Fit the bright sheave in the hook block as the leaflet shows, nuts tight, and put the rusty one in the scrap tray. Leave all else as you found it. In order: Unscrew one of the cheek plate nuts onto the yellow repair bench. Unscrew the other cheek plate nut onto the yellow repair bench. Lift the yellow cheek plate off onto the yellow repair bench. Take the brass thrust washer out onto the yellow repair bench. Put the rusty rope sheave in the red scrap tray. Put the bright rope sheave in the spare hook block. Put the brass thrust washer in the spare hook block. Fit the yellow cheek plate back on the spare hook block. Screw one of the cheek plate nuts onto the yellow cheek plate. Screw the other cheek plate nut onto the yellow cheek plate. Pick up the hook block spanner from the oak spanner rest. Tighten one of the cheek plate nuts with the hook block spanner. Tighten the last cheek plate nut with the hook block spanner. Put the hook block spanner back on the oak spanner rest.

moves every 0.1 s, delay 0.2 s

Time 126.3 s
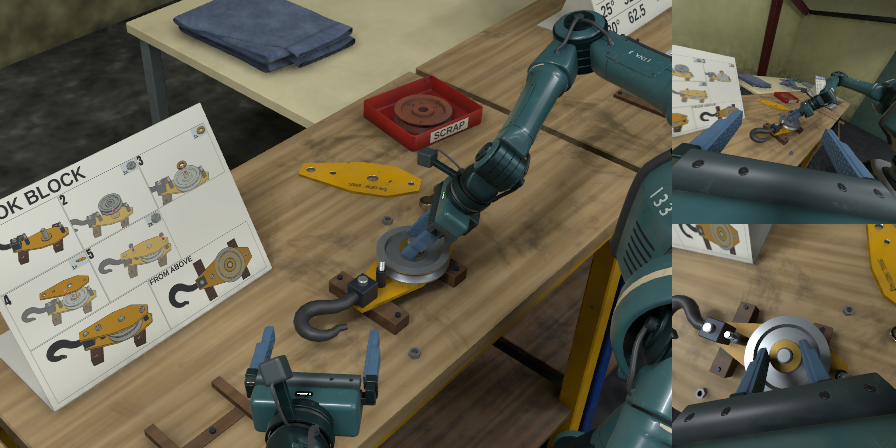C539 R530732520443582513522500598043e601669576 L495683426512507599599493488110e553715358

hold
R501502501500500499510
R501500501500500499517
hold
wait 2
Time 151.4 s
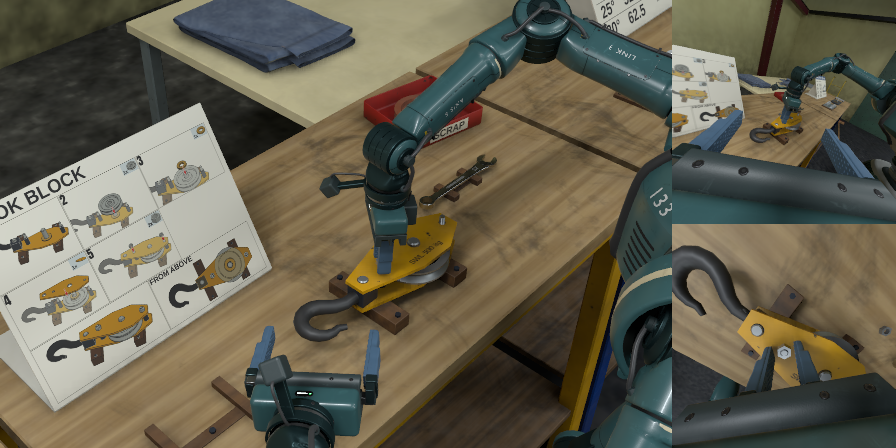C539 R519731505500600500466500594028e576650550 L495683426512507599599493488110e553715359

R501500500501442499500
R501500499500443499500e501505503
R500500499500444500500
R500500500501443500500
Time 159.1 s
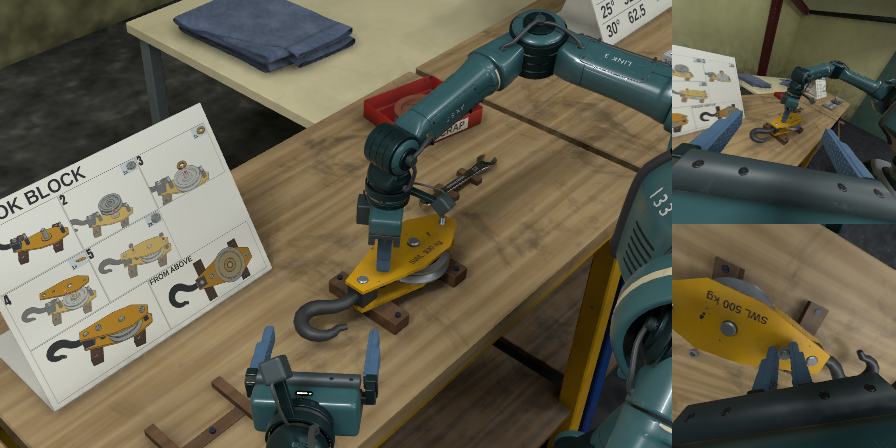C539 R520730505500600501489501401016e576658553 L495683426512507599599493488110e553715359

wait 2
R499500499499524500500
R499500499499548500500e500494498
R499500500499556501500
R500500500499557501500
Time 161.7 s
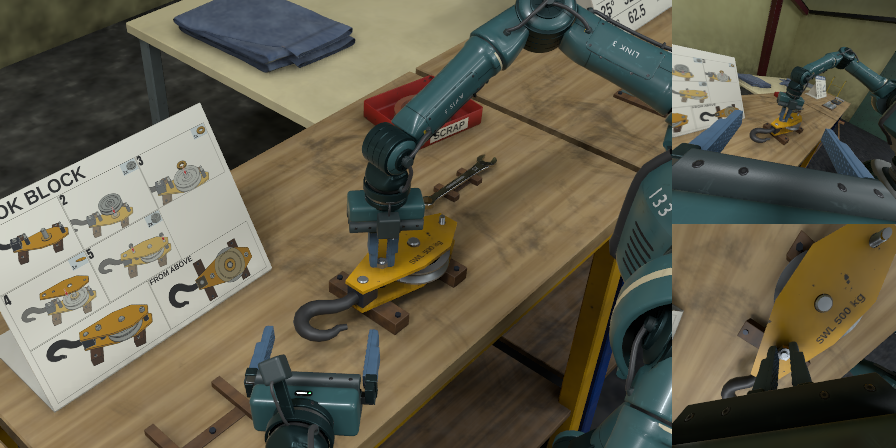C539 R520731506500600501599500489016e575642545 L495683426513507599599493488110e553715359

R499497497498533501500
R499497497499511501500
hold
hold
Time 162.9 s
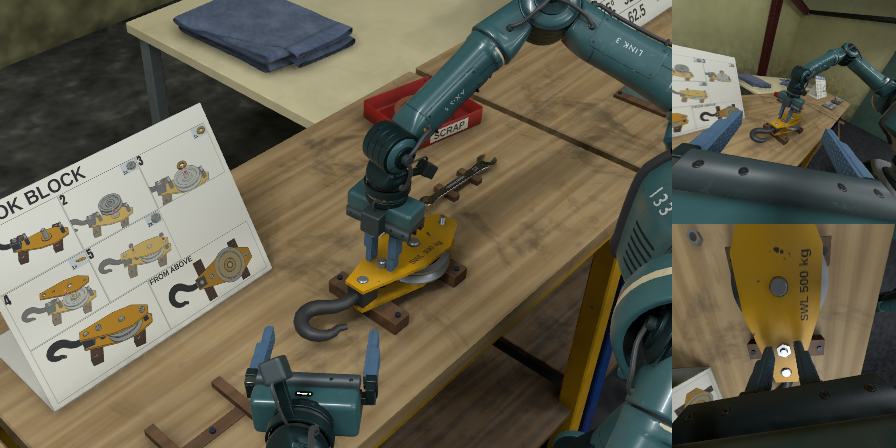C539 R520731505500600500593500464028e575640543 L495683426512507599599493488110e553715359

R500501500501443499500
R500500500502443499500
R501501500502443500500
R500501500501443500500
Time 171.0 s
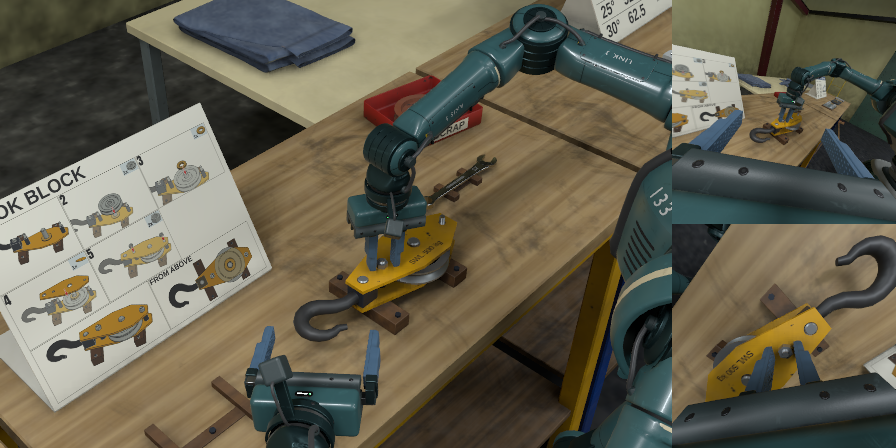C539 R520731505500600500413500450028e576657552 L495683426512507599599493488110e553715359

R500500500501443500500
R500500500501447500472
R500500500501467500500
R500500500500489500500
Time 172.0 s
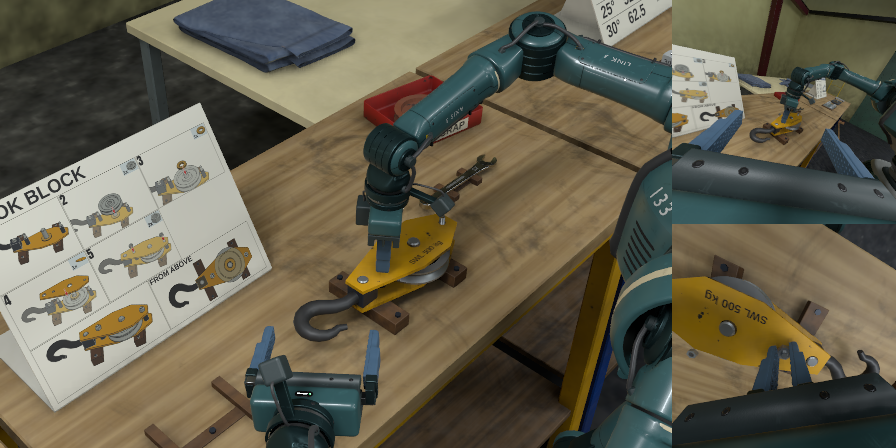C539 R520731505500600500490500401016e576659553 L495683426512507599599493488110e553715359

R500500500499556500500
R500500500499557501500e500495499
R501500501499558501500
R501500501499557501500
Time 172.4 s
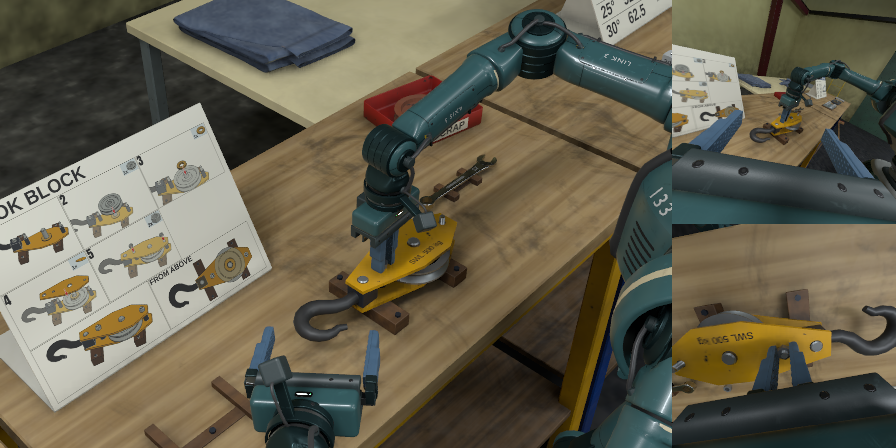C539 R519731505500600500416500446016e576657552 L495683426512507599599493488110e553715359

R501500501499557501500e501492499
R501500501499557501500
R502500501499557501500
R502500502499557501500
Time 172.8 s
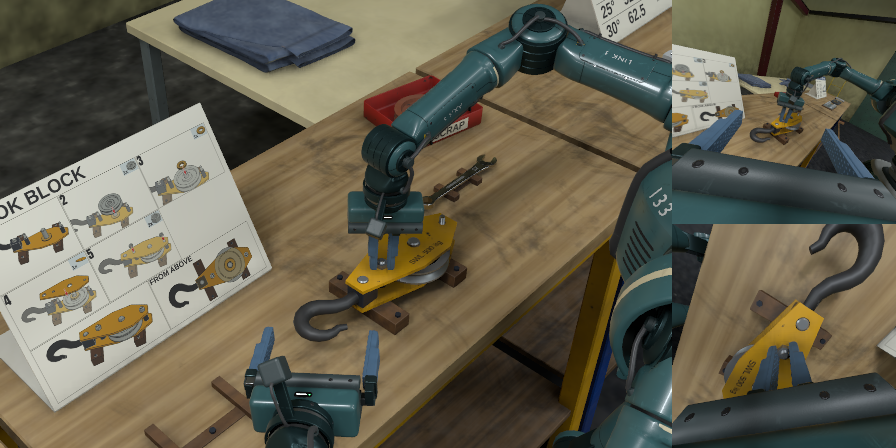C539 R519731505500600500402500519016e576655551 L494683426512507599599493488110e553715359

R503500501499557500500
R503499501499557500500e500491497
R503499501499557500500
R503499501499557500500
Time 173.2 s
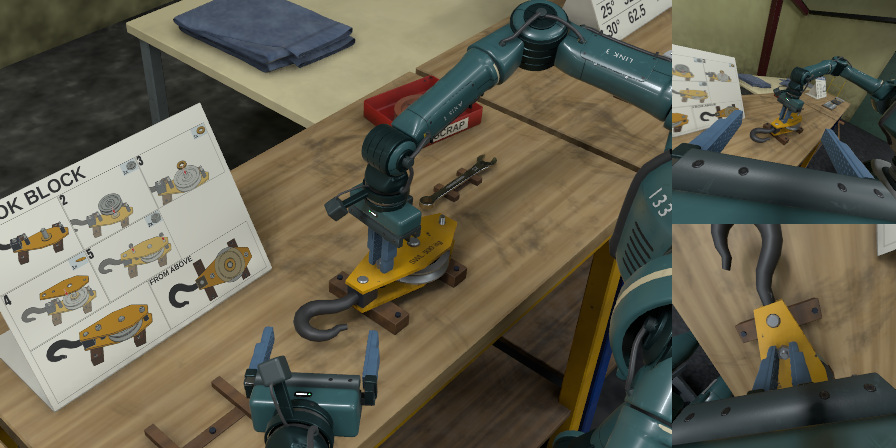C539 R519731505499600500452500588016e576652551 L494683426512507599599493488110e553715359

R503499500499557500500
R503499500499556500500
R503499499498557500500
R503499499498557500500e500489495
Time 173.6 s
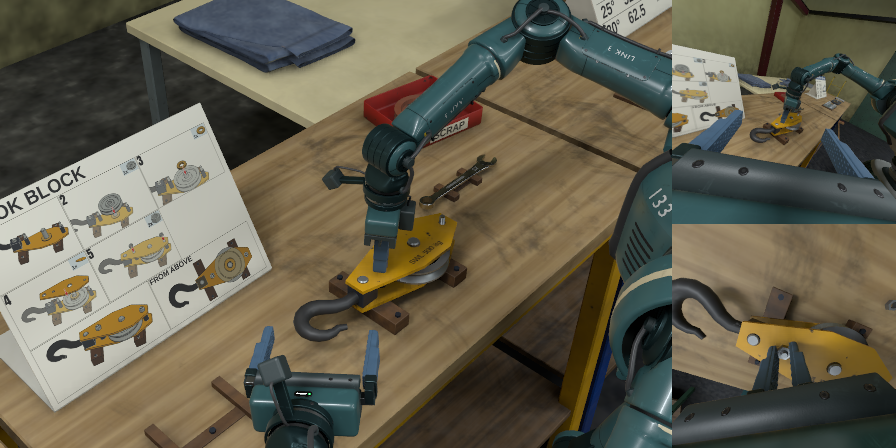C539 R519731506499600501545500589016e575649549 L494683426513507599599493488110e553716359

R503499499498557500500
R502498498498553500500
R502498498498533500500
hold
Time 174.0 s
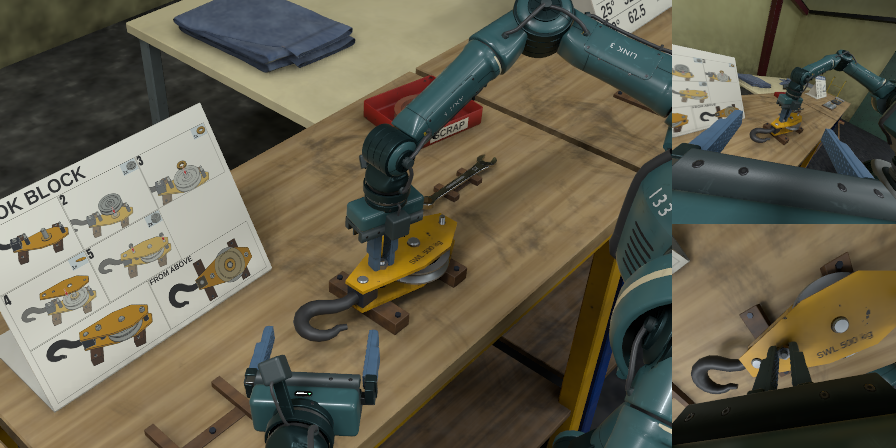C539 R519732506500600501595500531016e575645547 L495683426512507599599493488110e553715359

R501498498499503500500
hold
R501498498499501500516
hold
hold
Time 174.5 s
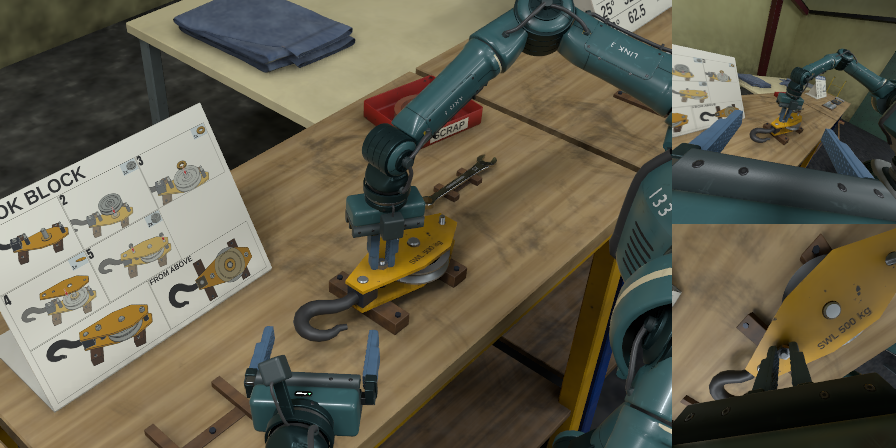C539 R519732506500600501596500527016e575645547 L495683426512507599599493488110e553715359

hold
R500500500
R500496500
R501490500
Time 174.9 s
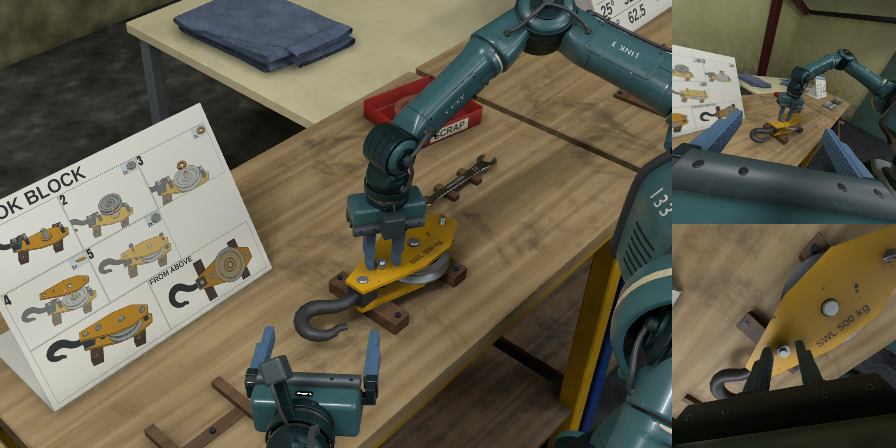C539 R520731505500600500597500526032e575645547 L495683426512507599599493488110e553715359

R501484502500497500500
R501480507500492500500
R501485518500479500500
R502494530501465500500
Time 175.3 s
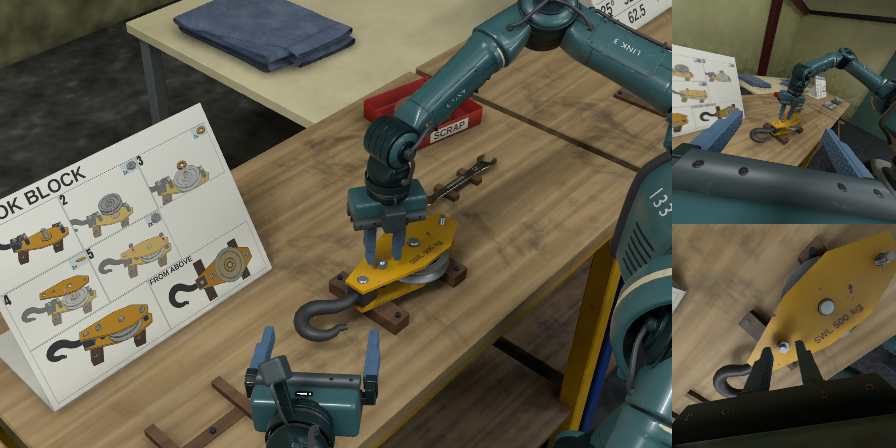C539 R520726506500600500596500530032e577642548 L495683426512507599599493488110e553715359

R503501538501456499500
R504504541501451499500
R504505542501450499500
R504504542501450500500e516509520
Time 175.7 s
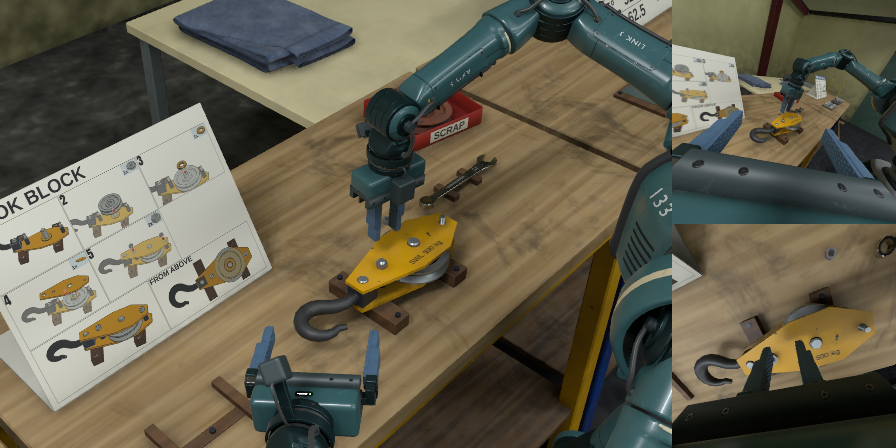C539 R521723520500600500566500575032e584646558 L495683426512507599599493488110e553715359

R504505542501449500500e516508518
R504506540501449500500
R504512536501450499500
R503520531502450499500
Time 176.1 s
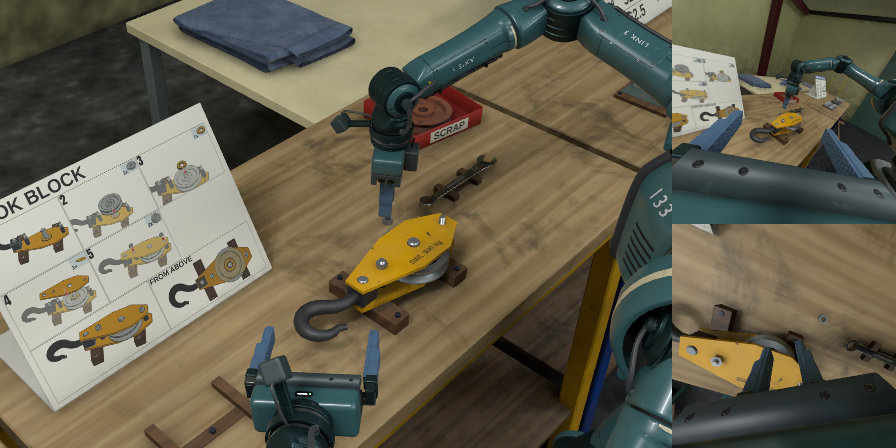C539 R522725538500600500494500600032e591650567 L495683426512507599599493488110e553716359

R502527525501451500500
R502530520501455500500
R501523514501467500500
R500514507501480500500
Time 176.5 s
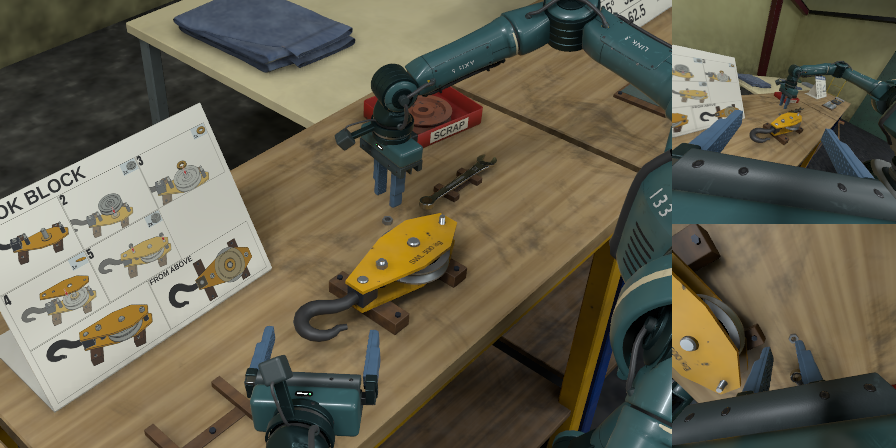C539 R523735551500600500428500569032e593659571 L495683426512507599599493488110e553716358

R500507503500490500500
R501503501500495500500
hold
R500500500
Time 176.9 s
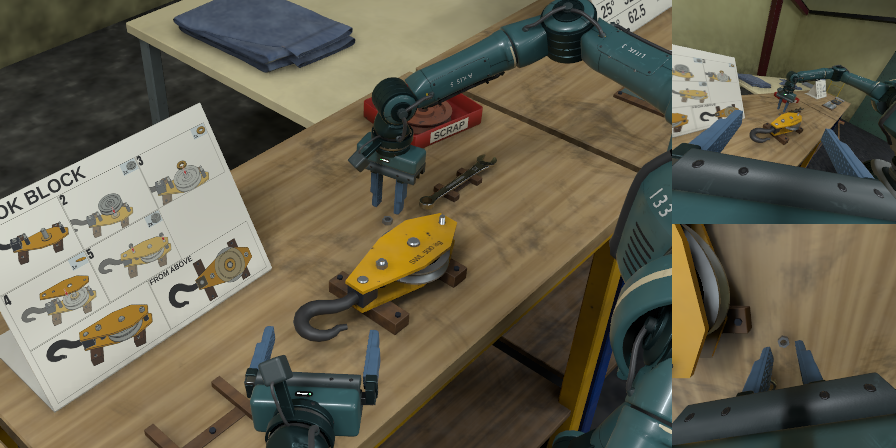C539 R523741554500600500412500547032e593662571 L495683426512507599599493488110e553715358

hold
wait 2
R500506500
R500512500
R501516500500501499500e496504497
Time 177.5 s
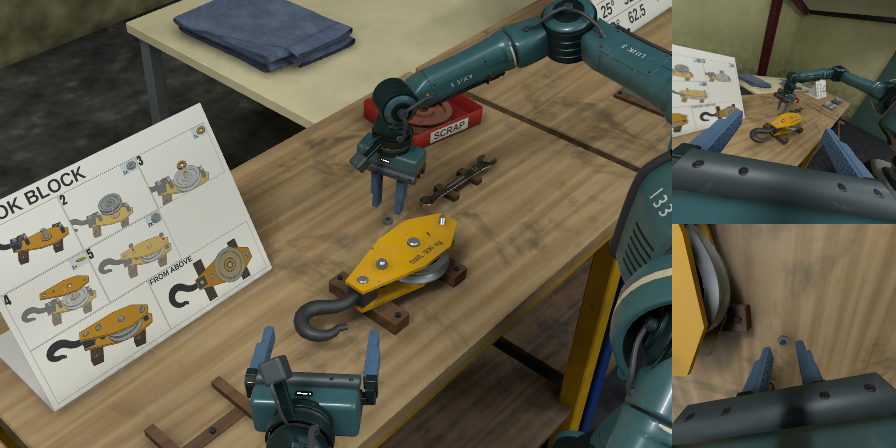C539 R523741554500600500411500546032e593662571 L495683426512507599599493488110e553715359

R501515500
R500511501
R500507501
R500504500
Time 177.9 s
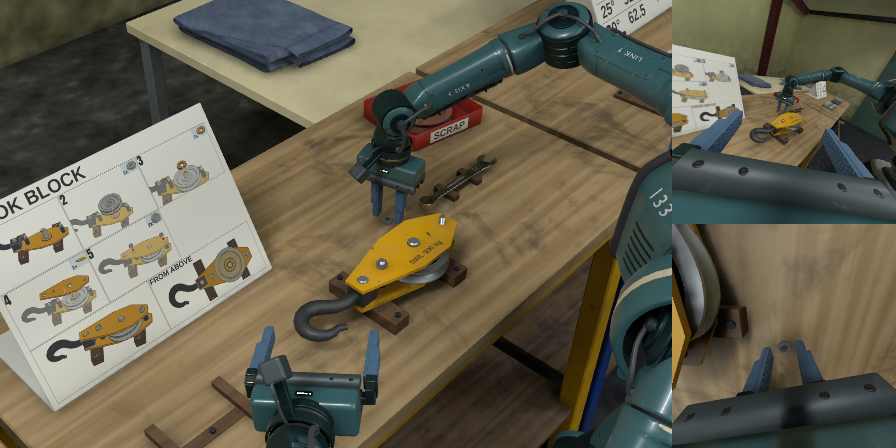C539 R524748554501600500412501547032e592664570 L495683426512507599599493488110e553715358

hold
R500500500
R500499500500500500468
hold
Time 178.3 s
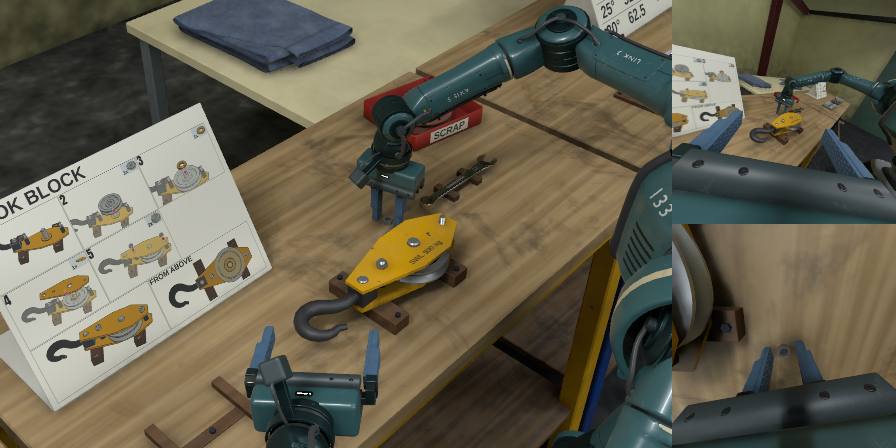C539 R524749554501600500412501547032e592665570 L495683426512507599599493488110e553715359

R500500500
hold
hold
hold
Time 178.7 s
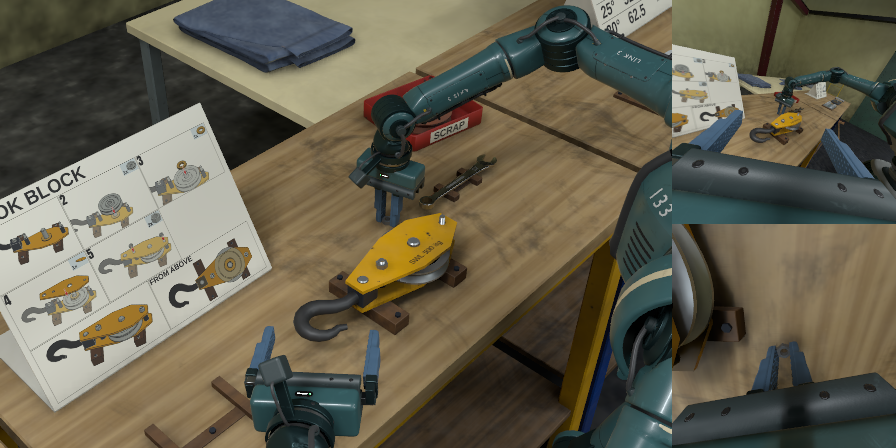C539 R523749554501600500412501547016e592665570 L495683426512507599599493488110e553715359

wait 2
R500496500
R500491500
R500483500
R500477499500498500500
R502476496500490500500
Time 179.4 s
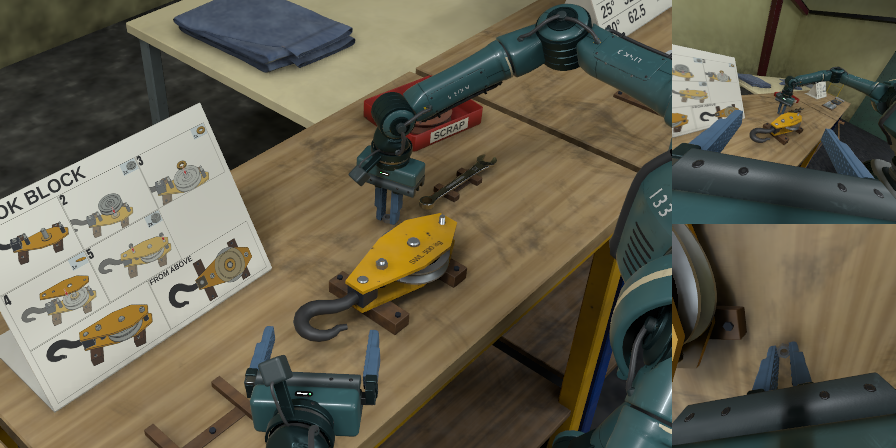C539 R524746554501600500412501547016e592663570 L495683426512507599599493488110e553716359

R505479493500481500500
R510483491500470499500
R513486488500460499500
R514489486500454499500
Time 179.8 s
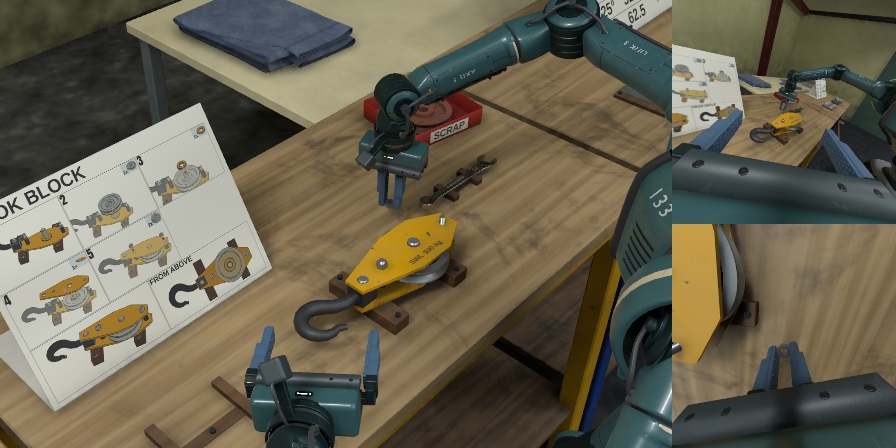C539 R525736552500600500404500527016e596658572 L495683426512507599599493488110e553716359

R514490485500452499500e508492504
R514489485500451499500
R514489485500451499500
R514490485500452499500
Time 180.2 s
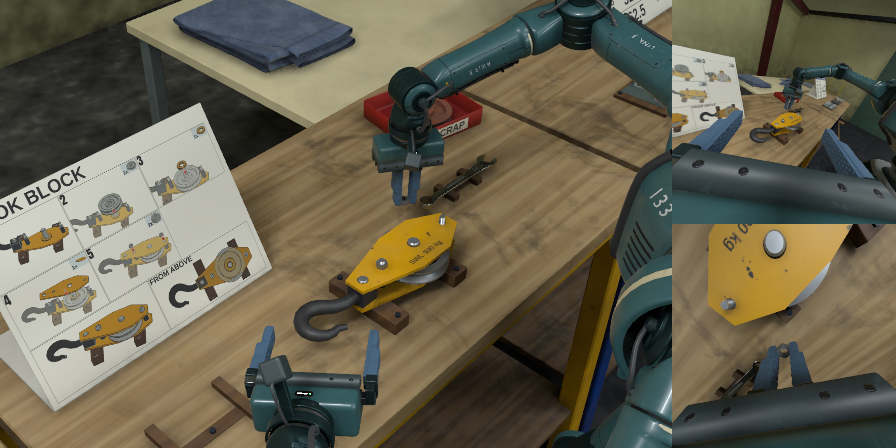C539 R531731546500600500409500458016e600655574 L495683426513507599599493488110e553715359

R514490485500452500500
R515490486500451500500e507495503
R514489485500452499500e506494502
R514490486500454499500e505497502
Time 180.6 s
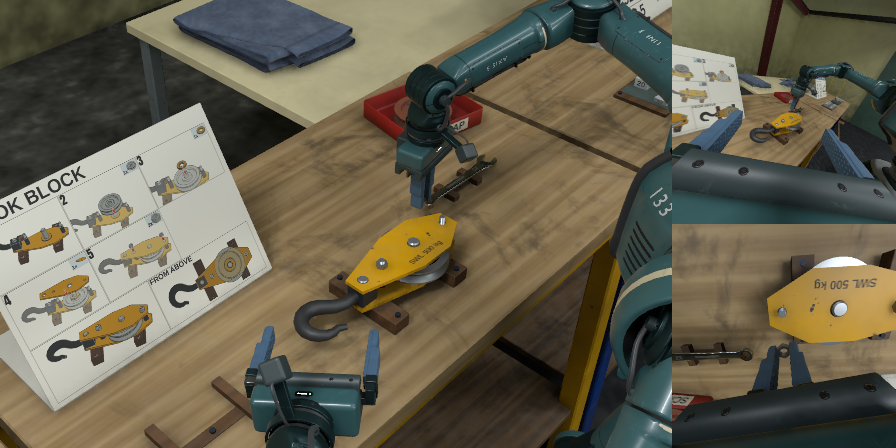C539 R539726539500600500471500404016e603654576 L495683426513507599599493488110e553715359

R513491487500457499500e505496502
R509493490500469500500
R505496494500481500500
R502498498500490500500
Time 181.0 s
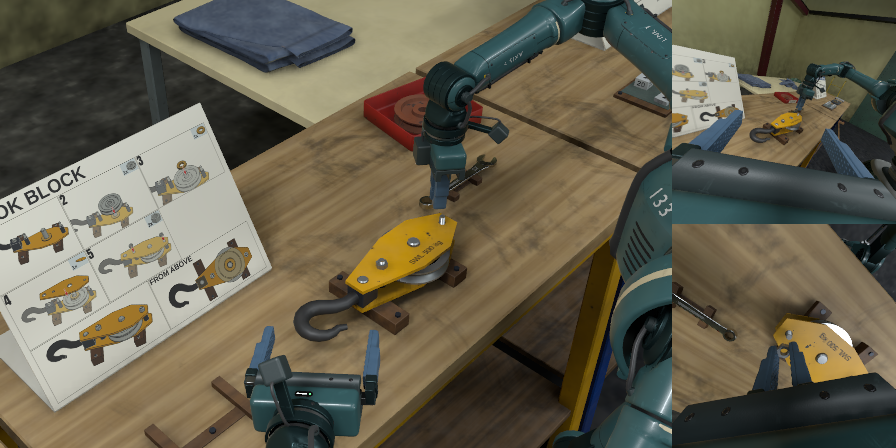C539 R544721534500600500532500405016e605652577 L495683426512507599599493488110e553715359

R501499499500496500500
hold
R500500500
hold
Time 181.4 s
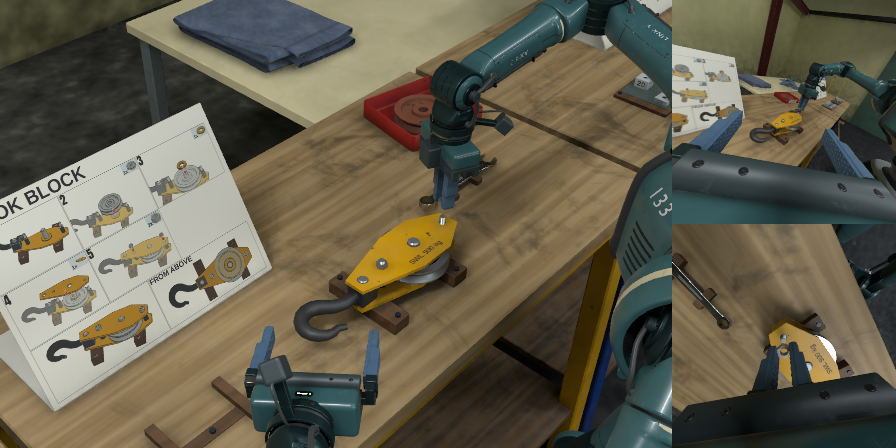C539 R545721533500600500541500409016e605652577 L495683426512507599599493488110e553715359

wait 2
R500503500
R500507500
R500511501
R500513501500499500500
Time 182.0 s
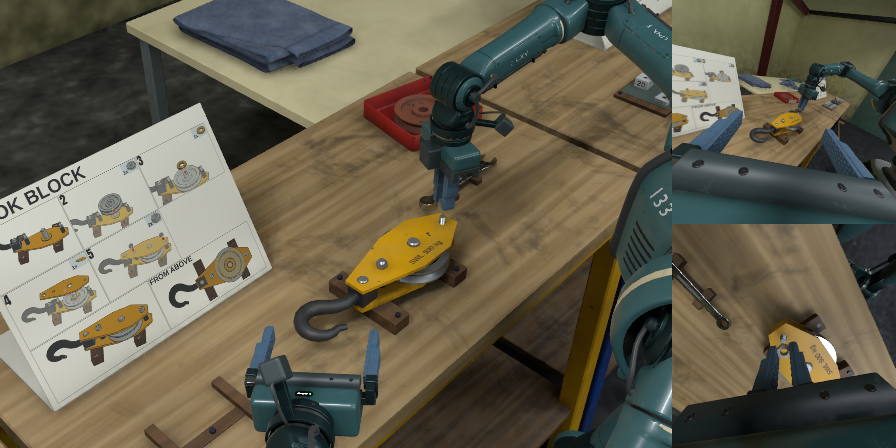C539 R545723533500600500540500408016e605653577 L495683426512507599599493488110e553715359

R500512501
R500510500501500500500
R500509500
R500508500
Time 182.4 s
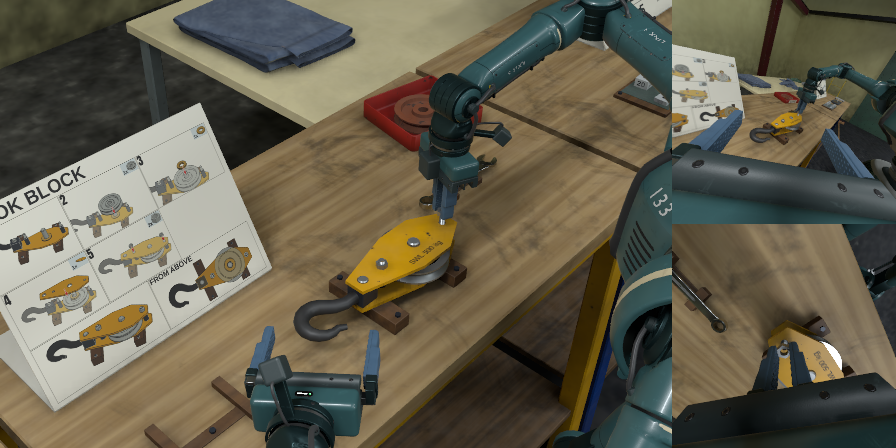C539 R545727533500600500541500409016e604655577 L495683426512507599599493488110e553715359

R500506500
R499504501
hold
hold
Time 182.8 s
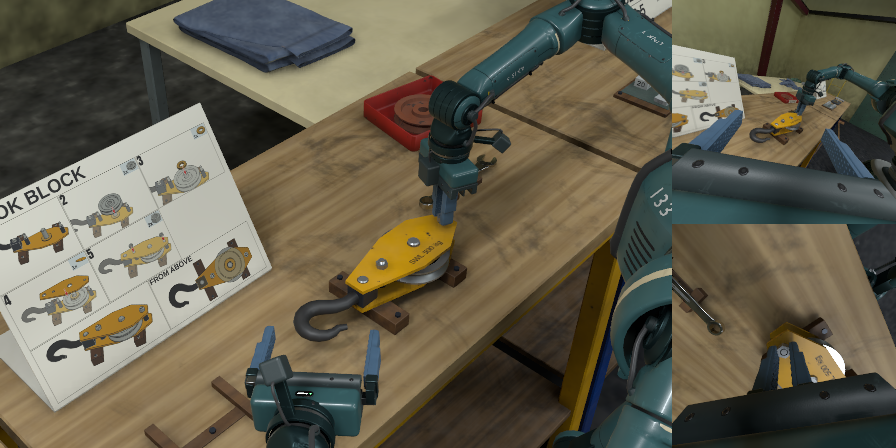C539 R545729533500600500541500409016e604656577 L495683426512507599599493488110e553715359

hold
R500504501500523500500
R500504501500546501500e499499499
R500504501500554501500e499497499
R500504501500555501500e499498499
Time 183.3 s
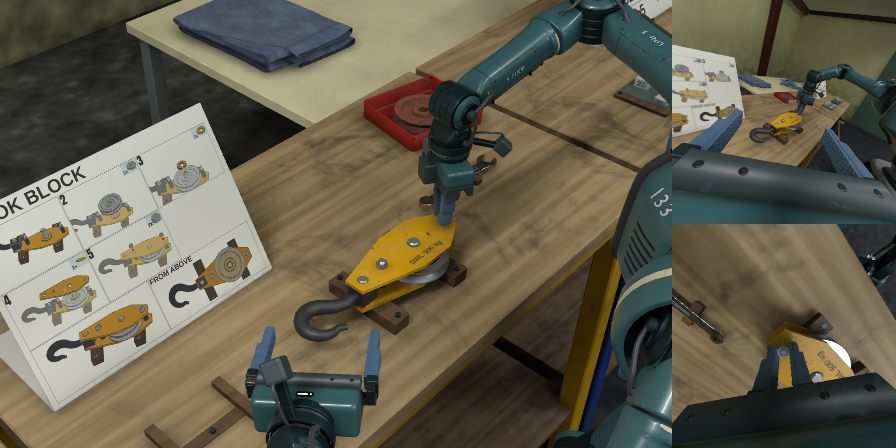C539 R545729533500600500508500400016e604656577 L495683426512507599599493488110e553715359

R500504501500556501500e500499500
R500504501499556501500
R500504501499556501500
R500504501499555501500e499500499
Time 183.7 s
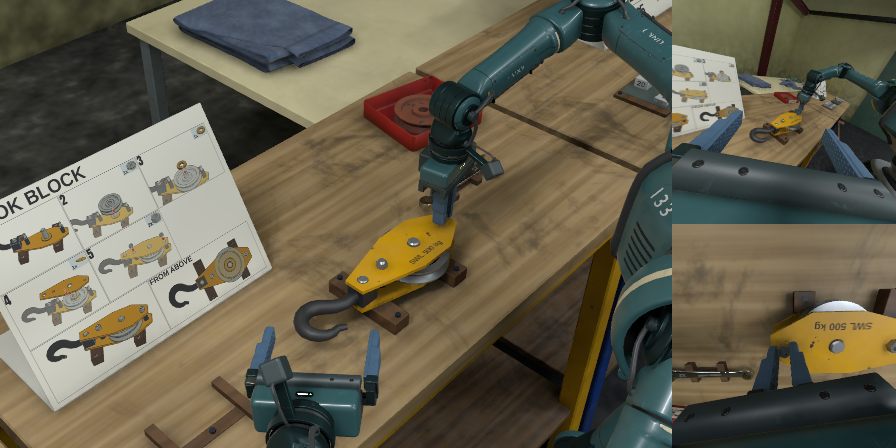C539 R545729533500600501424500435016e604655577 L495683426512507599599493488110e553715359

R501504501499555500500e501497500
R501504501499555501500e501498500
R501504501500556501500e500499500
R501504501499556500500e500500500
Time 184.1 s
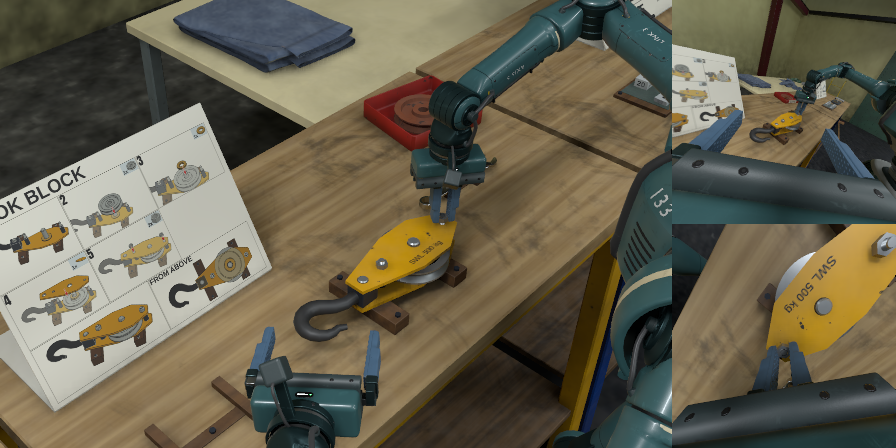C539 R545729533500600501401500513016e604654576 L495683426512507599599493488110e553715359

R501504501499555500500e499499499
R501504500500555501500e499499499
R501504500500555501500e500499500
R501504500499555501500e499498499
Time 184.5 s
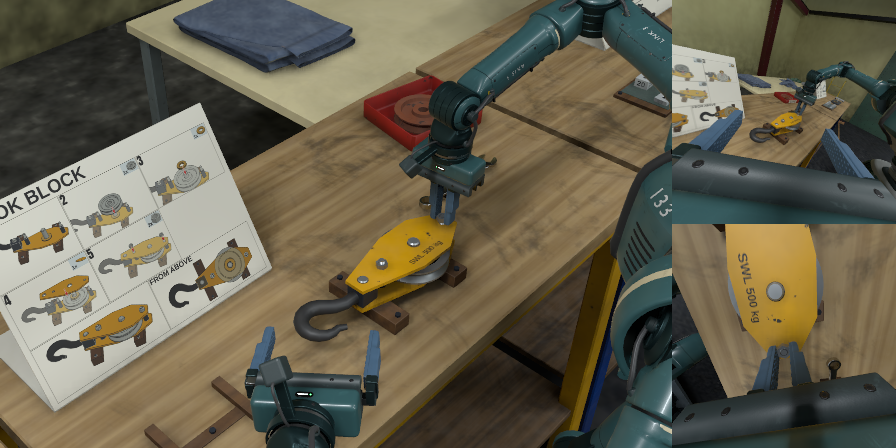C539 R545730533500600501435500576016e604653576 L495683426512507599599493488110e553715359

R501504500499556500500e499498499
R501504500499555500500e499499499
R501504500499556500500e499499499
R500504500499556500500e499498499
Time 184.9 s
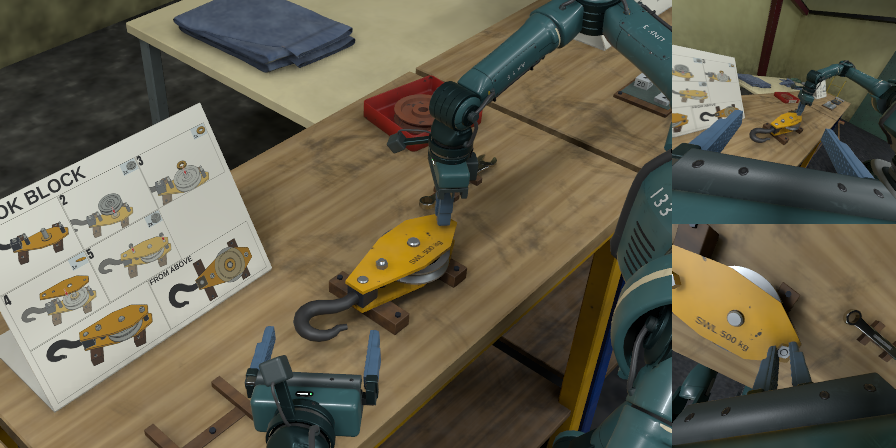C539 R545730533500600501513499599016e603651576 L495683426512507599599493488110e553715359

R500504500499556501500
R500504500499555501500
R500503500499555501500
R500503500499555500500e498496498
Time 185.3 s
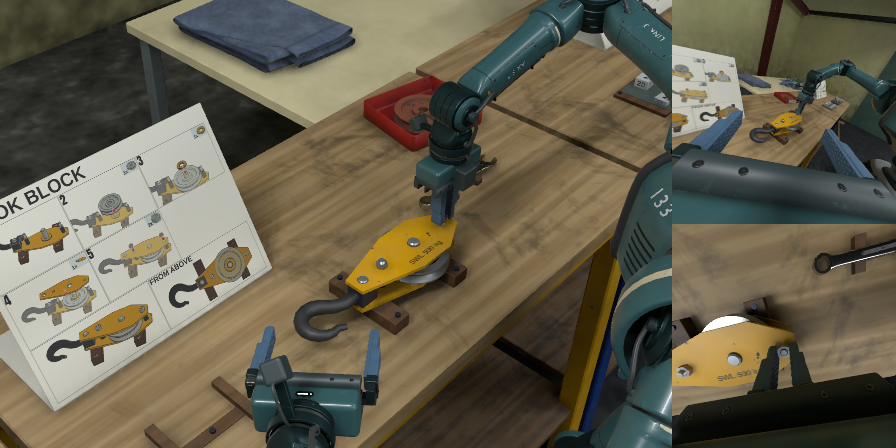C539 R545730533500600501583499556016e603650575 L495683426512507599599493488110e553715359

R500503500499555501500
R500503500499552501500
R499503500499533500500
hold
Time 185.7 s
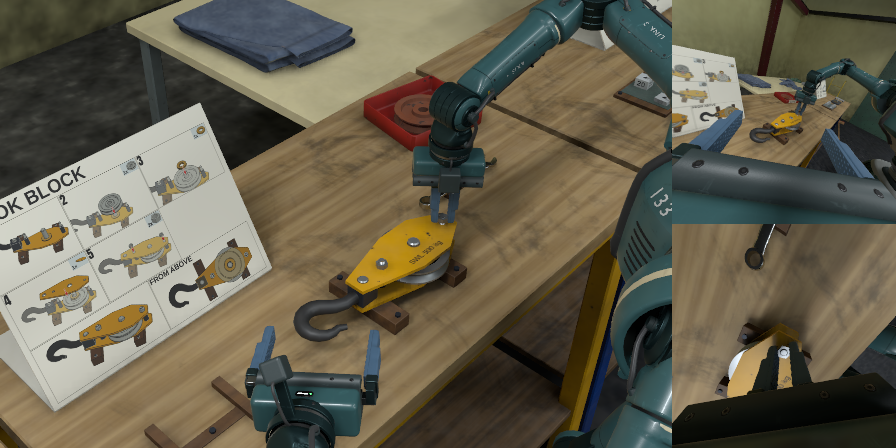C539 R545730533501600501596500473016e603649575 L495683426512507599599493488110e553715359

hold
hold
R500503500499500500512
hold
hold
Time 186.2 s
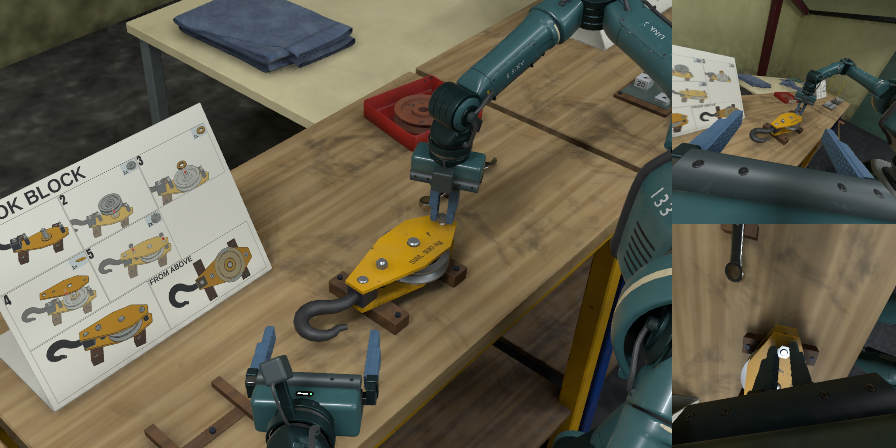C539 R545730533501600501595500470016e602649575 L495683426512507599599493488110e553715359

hold
R500500500500488501500
R500500500501464500500
R500500500501448500500e500501500
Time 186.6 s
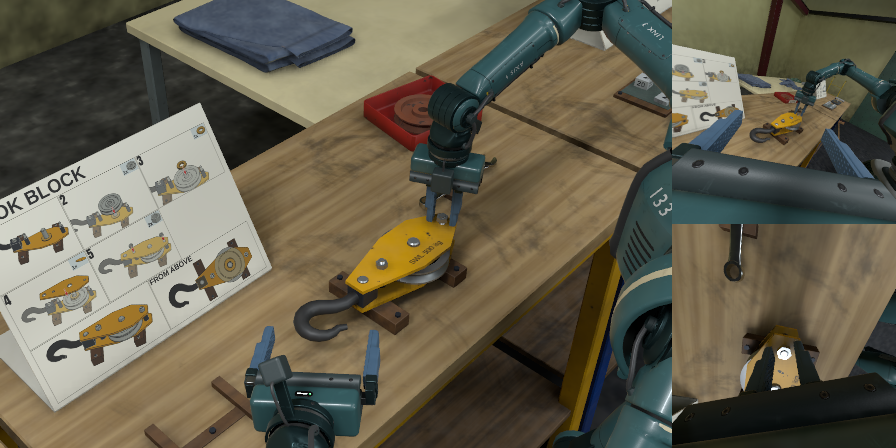C539 R545731533501600500596499472028e603649575 L495683426512507599599493488110e553715359

R500500500500444500500
R500499500500443499500
R500500500501443499500
R500500500501443500500e500500500
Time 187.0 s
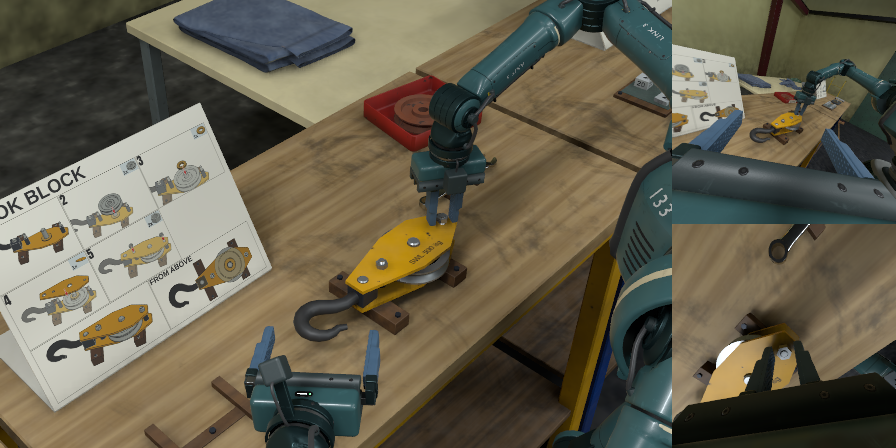C539 R545731533500600500589500546028e603651575 L495683426512507599599493488110e553715359

R500500500500443500500
R500499500500443500500
R500500500501443499500
R500500500501442500500
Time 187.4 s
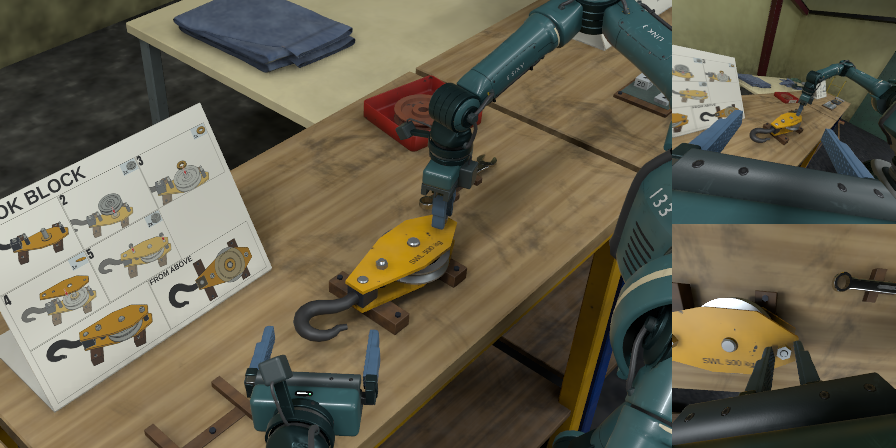C539 R545730533500600500522500598028e603652576 L495683426512507599599493488110e553715358

R500500500500443500500e500501500
R501500500500443499500
R500499500501443500500
R500500500501443500500
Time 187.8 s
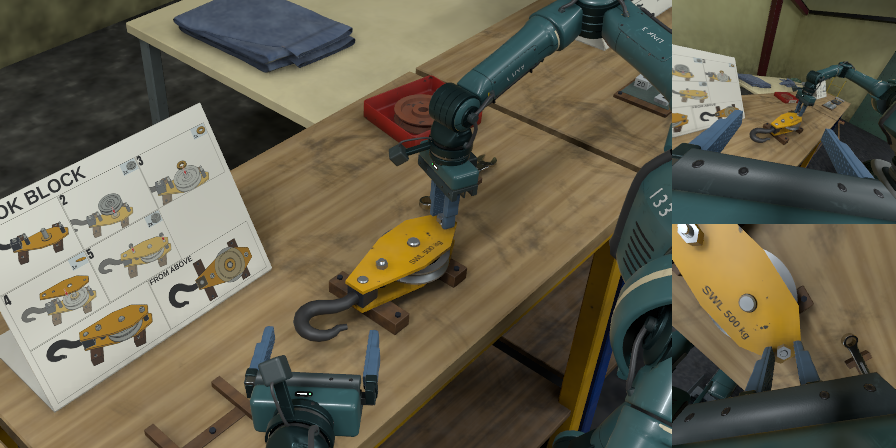C539 R545730533500600500439500579028e603653576 L495683426512507599599493488110e553715359

R500500500500443499500
R500500500500443499500e500500500
R500500500500443500500
R500500500501443500500
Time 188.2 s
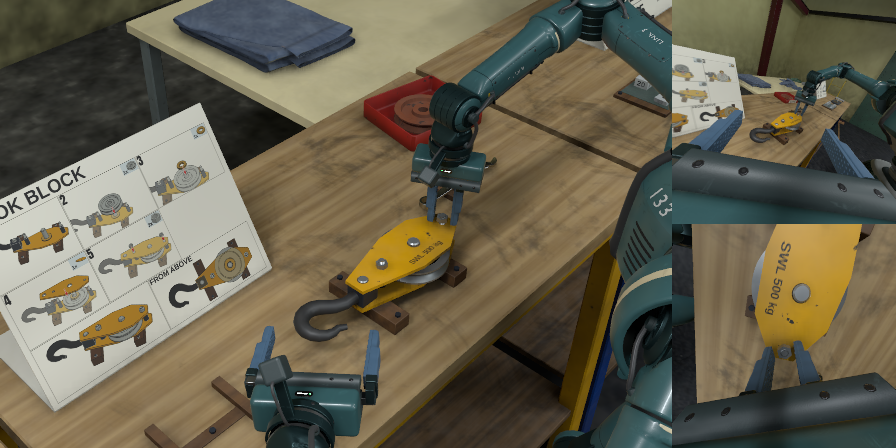C539 R545730533500600500400500493028e604655577 L495683426512507599599493488110e553715359

R500500500501443499500
R500500500501443499500e500499500
R500499500500443500500
R500499500500443499500
